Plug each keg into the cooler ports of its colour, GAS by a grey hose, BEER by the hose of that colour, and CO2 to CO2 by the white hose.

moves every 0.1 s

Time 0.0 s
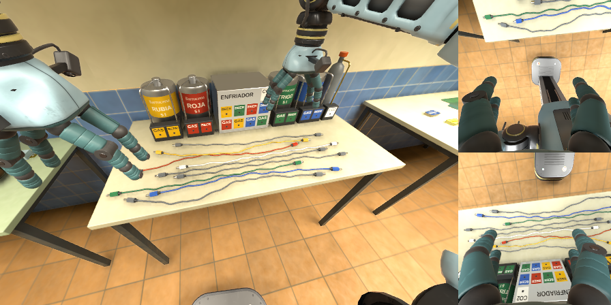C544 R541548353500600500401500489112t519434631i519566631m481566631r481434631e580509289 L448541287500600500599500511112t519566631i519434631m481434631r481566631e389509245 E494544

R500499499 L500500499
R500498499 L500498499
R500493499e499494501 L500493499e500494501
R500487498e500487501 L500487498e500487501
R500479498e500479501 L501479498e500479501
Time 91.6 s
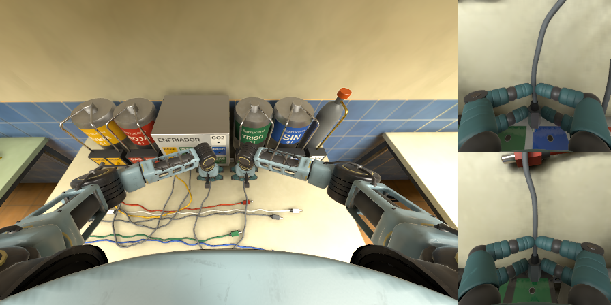C556 R516671330500600504400500498000t519493608i519509608m481515608r481485608e577592288 L476671329500600504400500498001t519508609i519490609m481485608r481515608e417593285 E500556

R502500505500499500500
R503500510
R504500512500498500500
R503500511
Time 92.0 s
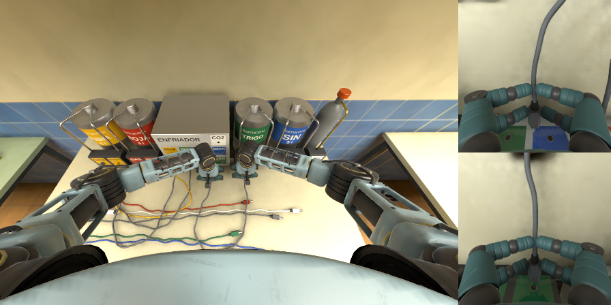C556 R517671334500600504400500496000t519493608i519509608m481515608r481485608e576591289 L476671329500600504400500498001t519508609i519490609m481485608r481515608e417593285 E500556

R502500509
R501500509
R500499508
R500499508
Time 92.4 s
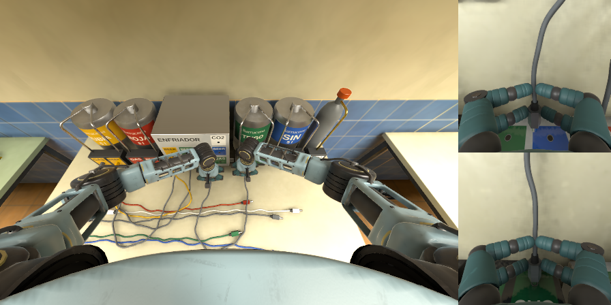C556 R517672337500600504400500496000t519493608i519509608m481515608r481485608e574591290 L476671329500600504400500498001t519508609i519490609m481485608r481515608e417593285 E500556

R500499508
R500499509
R500499510
R500500509
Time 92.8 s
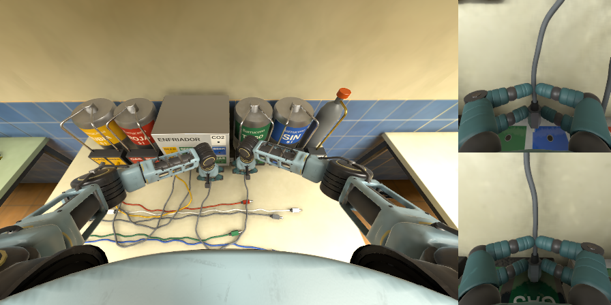C556 R517672339500600504400500496000t519493608i519509608m481515608r481485608e572591291 L476671330500600504400500498001t519508609i519490609m481485608r481515608e417593285 E500556

hold
hold
hold
R501498507t500507495i500489492m500489493r500511493
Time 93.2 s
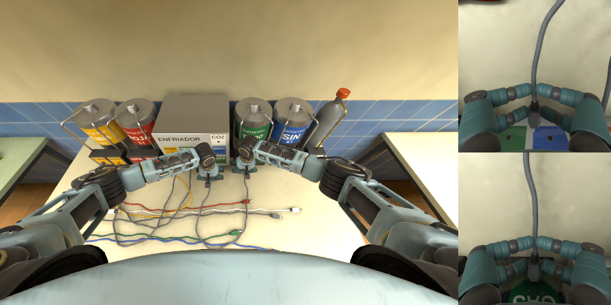C556 R517672340500600504400500496000t519493608i519509608m481515608r481485608e572591292 L476671331500600504400500498002t519508609i519490609m481485608r481515608e417593286 E500556

R501497507t500511490i500483485m500483486r500517486
R501497509t500514488i500480481m500480482r500520482
R500497510t500514487r500520482
R500498510m500480482
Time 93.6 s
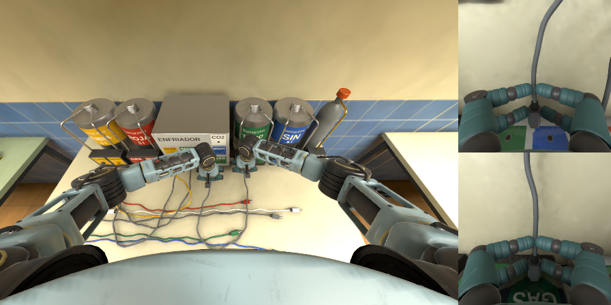C556 R517671341500600504400500496000t519493608i519508608m481514608r481485608e571590292 L476671330500600504400500498002t519508609i519490609m481485608r481515608e417593286 E500556

R500497509
R500498510
hold
R501498506
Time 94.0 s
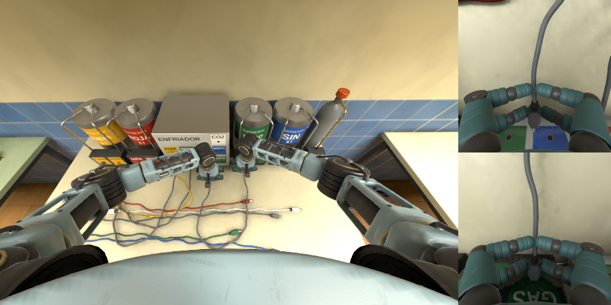C556 R517671342500600504400500496000t519493608i519508608m481514608r481485608e570590293 L476671331500600505400500498002t519508609i519490609m481485608r481515608e417593287 E500556

R501498503
R501498502
hold
hold
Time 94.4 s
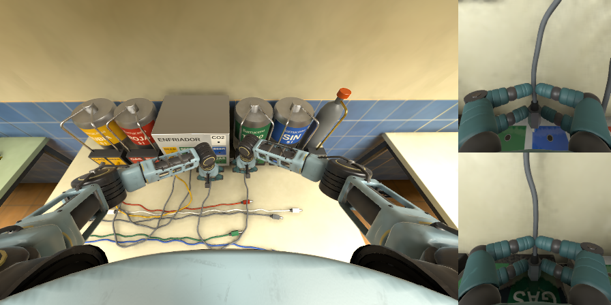C556 R517671341500600504400500496000t519493608i519508608m481514608r481485608e572590291 L476671330500600504400500498002t519508609i519490609m481485608r481515608e417593285 E500556

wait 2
R500499502i500481481 L500500499
Rt500508492i500487487m500485488r500515488
Rt500496498i500501497m500496497r500504497
Rt500487501i500511501m500506501r500495501
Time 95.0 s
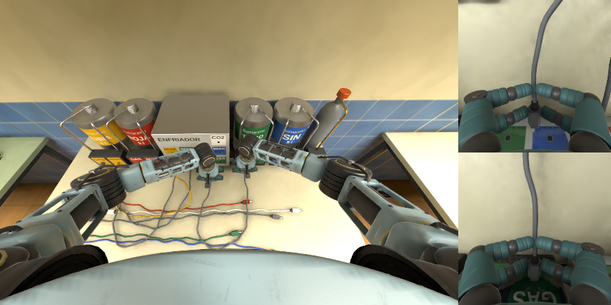C556 R517671341500600504400500496001t519491607i519509607m481515608r481485608e572590291 L476671330500600504400500498002t519508610i519490609m481485608r481515608e417593285 E500556

Rt500485502i500514502m500507502r500493502
Rt500487502i500515502m500507501r500493501
R500499498t500495501i500508501r500496501 L500499498
Ri500502500m500501500r500499500
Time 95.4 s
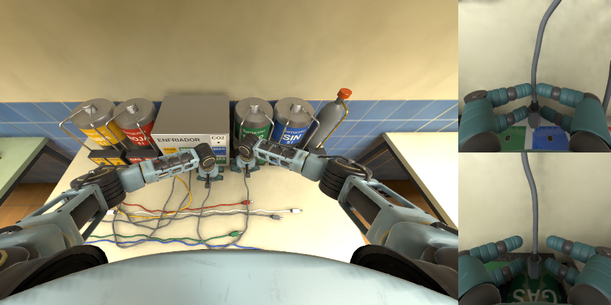C556 R517671340500600504400500496029t519478609i519523609m481522609r481478609e572590291 L476671329500600504400500498002t519508610i519490609m481485608r481515608e417593284 E500556

Rt500501500i500499500 L500499496
R501497496 L501499497
R501487494 L505500498
R504475490 L509500499
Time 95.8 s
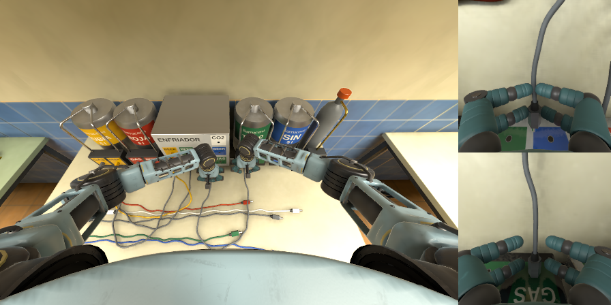C556 R517668339500600504400500496027t519478609i519522609m481521609r481478609e573590291 L477671329500600504400500498002t519508610i519490609m481485608r481515608e417593284 E500556

R514466481e532487498 L515500499
R526463472 L519499500
R537465464 L522499500500500500500
R542468462 L521499500
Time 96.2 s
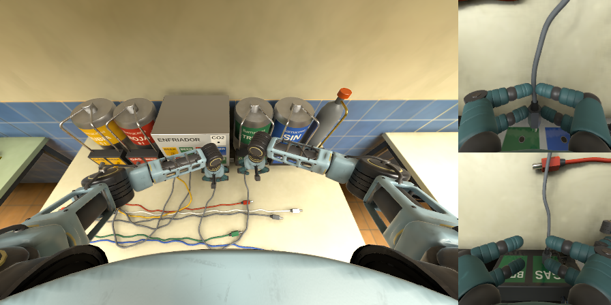C556 R526656330500600505400500496027t519478609i519521609m481521609r481478609e587585288 L483671329500600504400500498002t519508610i519490609m481485608r481515608e421594286 E500556

R536476468 L518499499
R526483476 L512499499
R514491486 L506499500
hold
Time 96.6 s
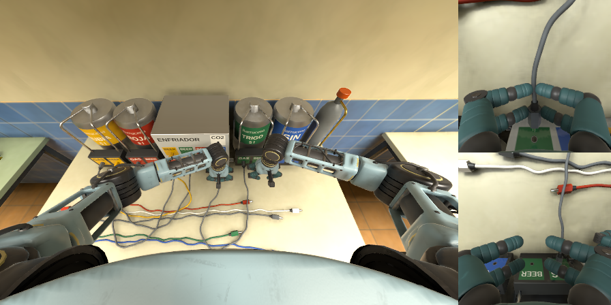C556 R534651323500600505400500496027t519478609i519521609m481521609r481478609e598582282 L487671329500600504400500498002t519508610i519490609m481485608r481515608e425595287 E500556

hold
L499500499
hold
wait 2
R499499499
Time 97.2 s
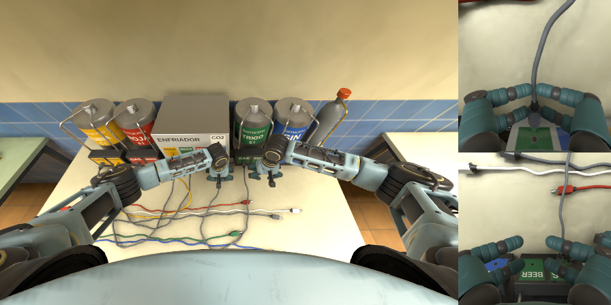C556 R534651323500600504400500496027t519478609i519521609m481521609r481478609e599581282 L487671329500600504400500498002t519508610i519490609m481485608r481515608e426595287 E500556

hold
hold
R499499499 L499499505
L499499511
L500499514
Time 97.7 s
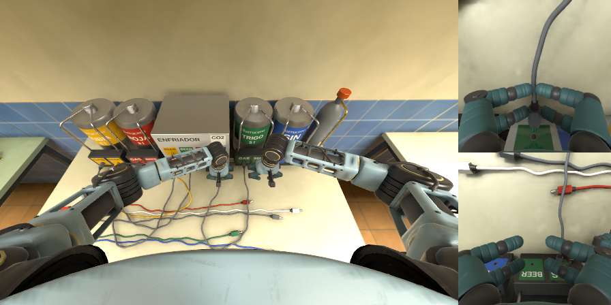C556 R534650323500600504400500496027t519478609i519521609m481521609r481478609e599581282 L487671332500600504400500498002t519508610i519490609m481485608r481515608e426594287 E500556

L500500513
L500500510
L499499509500500500500
L499499508
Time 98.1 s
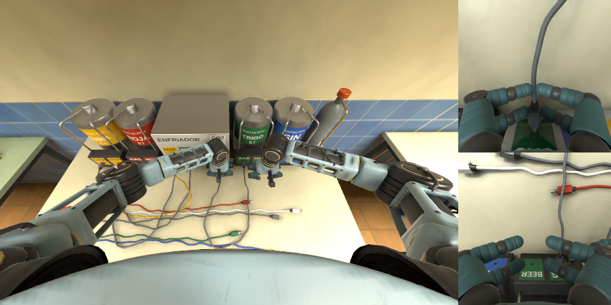C556 R534650323500600504400500496027t519478609i519521609m481521609r481478609e599581282 L487671336500600503400500498002t519508610i519490609m481485608r481515608e429594288 E500556

L499499508
L499499508
L499499509
L499499509
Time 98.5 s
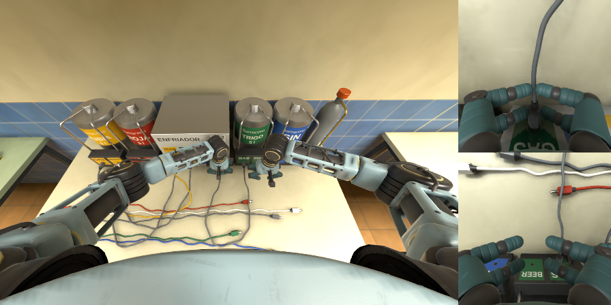C556 R534650323500600504400500496027t519478609i519521609m481521609r481478609e599581283 L487671339500600504400500498002t519508610i519490609m481485608r481515608e431593290 E500556

L500500508
hold
hold
hold
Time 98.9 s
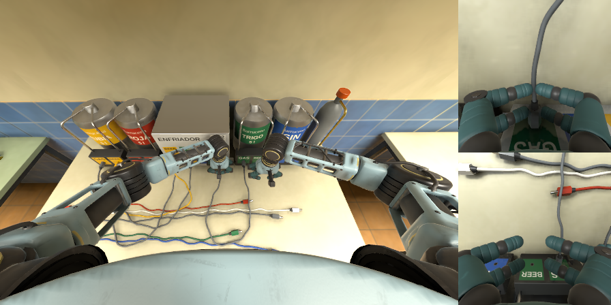C556 R534650324500600504400500496027t519478609i519521609m481521609r481478609e599582284 L487671340500600504400500498002t519508610i519490609m481485608r481515608e432593291 E500556

hold
L499499506t500490491i500515488m500514490r500485489
L499498506t500485486i500520481m500520483r500479482
L499498508i500521480m500520482r500479481
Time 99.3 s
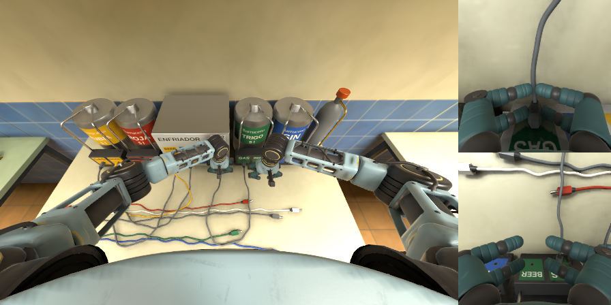C556 R534650324500600504400500496027t519478609i519521609m481521609r481478609e599582284 L487671340500600504400500498001t519508609i519491608m481486608r481515608e432593291 E500556

L499498509
L499498508
L499498508
hold
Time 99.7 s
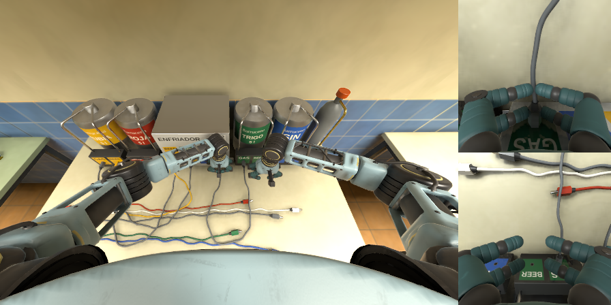C556 R534650324500600504400500496027t519478609i519521609m481521609r481478609e599582284 L487671342500600504400500498001t519508609i519491608m481486607r481515608e433592292 E500556

hold
L499499505
L499499501
hold
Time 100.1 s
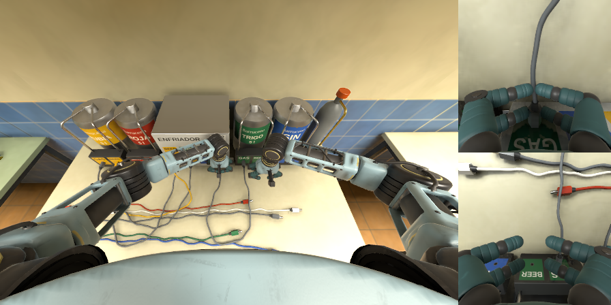C556 R534650324500600504400500496027t519478609i519521609m481521609r481478609e599582283 L487671341500600504400500498001t519508609i519491608m481486607r481515608e432593291 E500556

L499499501
hold
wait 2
L499499501i500520481m500519483
R499500498 Lt500491490i500514487m500514488r500484487
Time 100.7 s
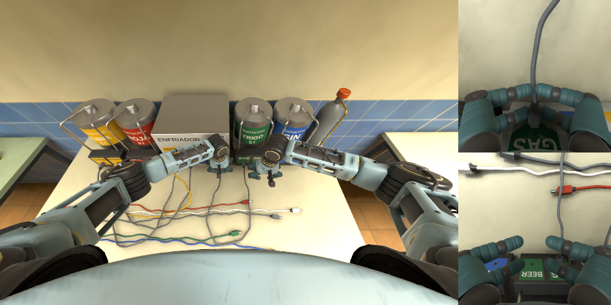C556 R534650323500600504400500496027t519478609i519521609m481521609r481478609e599581283 L487671340500600504400500498001t519508609i519491608m481486607r481515608e432593290 E500556

R499499499 Lt500503497i500500497m500503497r500496496
Lt500512500i500489501m500494501r500505501
Lt500513501i500487502m500493502r500506501
R500500499 Lt500512501i500487502m500493501r500506501
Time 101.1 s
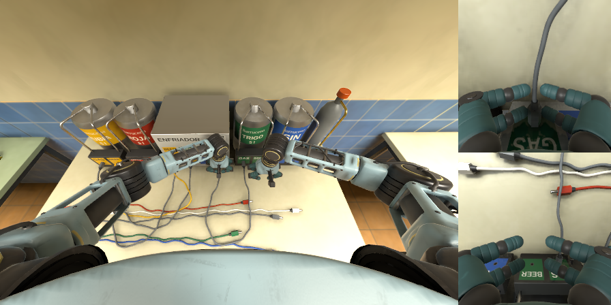C556 R534650323500600504400500496027t519478609i519521609m481521609r481478609e599581282 L487671340500600504400500498016t519517609i519485608m481482608r481518608e432592290 E500556

R500500498 L500499498t500505500i500494501m500495501
L500499496t500501500m500498500r500502500
R499499496
R499499496 L499498496m500501500r500499500
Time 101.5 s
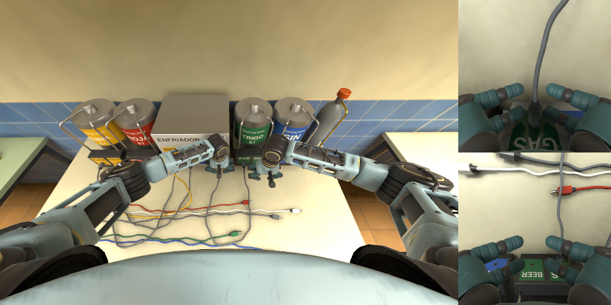C556 R534650322500600504400500496027t519478609i519521609m481521609r481478609e599581282 L487671340500600504400500498027t519522609i519478609m481478609r481522609e432593290 E500556

R500501495500503500500 L499489495
R501502492500506500500 L498479492500499500500e487493503
R502503488500512500500 L492465485500496500500
R503504484500516500500 L484457478500492500500
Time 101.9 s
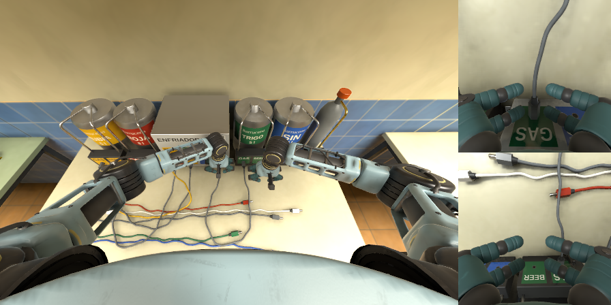C556 R534651320500600504400500502027t519478609i519521609m481521609r481478609e600582280 L486665337500600504400500497027t519522609i519478609m481479609r481521609e427591290 E500556

R503505482499520500500 L472451470499486500500
R503506481499522500500 L461451465499482499500
R503505482499523501500 L448459465499479499500
R503505482500523501500 L437469468499478500500
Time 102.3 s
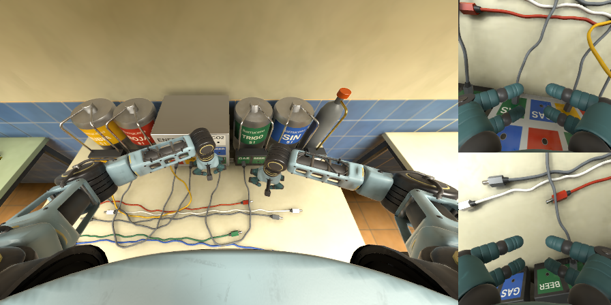C556 R536653314500600503404500527027t519478609i519521609m481521609r481478609e602584277 L475649327500600504402501478027t519521609i519478609m481479609r481521609e409588285 E500556

R503504483500523500500 L430480472498478500500
R503504484500523500500 L426487475498478500500
R503504485499524500500 L425492477498478500500
R503504485499524501500 L424494478498479500500
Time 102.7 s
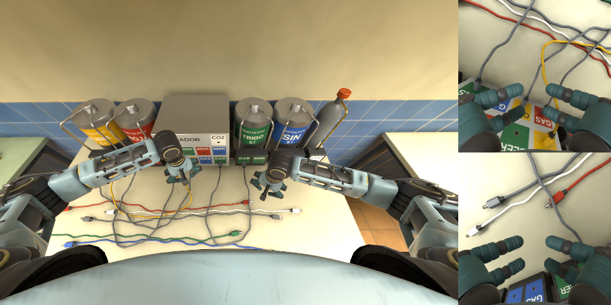C556 R537655309501600503415499553027t519478609i519521609m481521609r481478609e604585273 L451643318500600503411502454027t519521609i519478609m481479609r481521609e389581271 E500556

R503503485499523501500 L424497477499479500500
R504503485500523500500 L425499476499479500500
R504503485500523500500 L426503475499479501500
R504504484500524500500 L427506474499479501500
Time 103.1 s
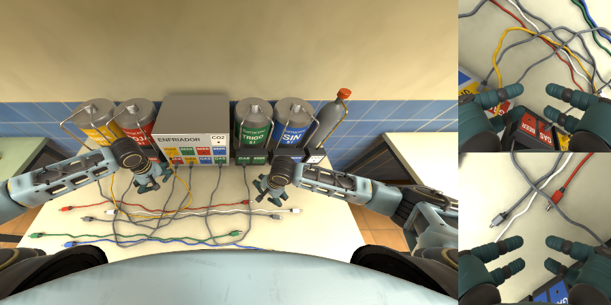C556 R538656304501600502433499575027t519478609i519521609m481521609r481478609e606587270 L425643310500600502426502433027t519521609i519478609m481479609r481521609e376567254 E500556

R504504484499524501500 L427509474499479500500
R504503485499524501500e505500492 L428512473499480500500
R504503485499523501500 L429515473499480500500
R504504484500523500500 L430517472499480500500
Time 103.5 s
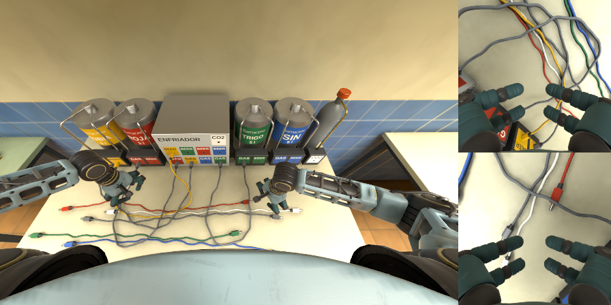C556 R539657300500600501454499589027t519478609i519521609m481521609r481478609e607587267 L403646303500600501442501419027t519521609i519478609m481479609r481521609e371551242 E500556

R504504484500523500500 L431519471500480500500
R504505483500523500500 L431520471500481500500
R504506482499523500500 L432521471500481500500
R504508481499523501500 L433522471499480500500
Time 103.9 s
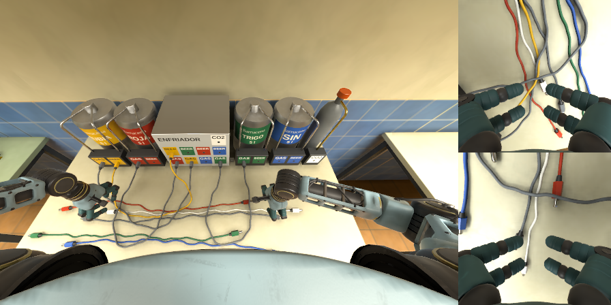C556 R541659294500600500484500599027t519478609i519521609m481521609r481478609e609588263 L376654292501600501466501406027t519521609i519478609m481479609r481521609e371544238 E500556

R505509481500522501500 L438522473499481501500
R505511482500519500500 L446521477499482501500
R505511484500515500500 L459518482500486501500
R504510486499511500500 L471515487500489501500
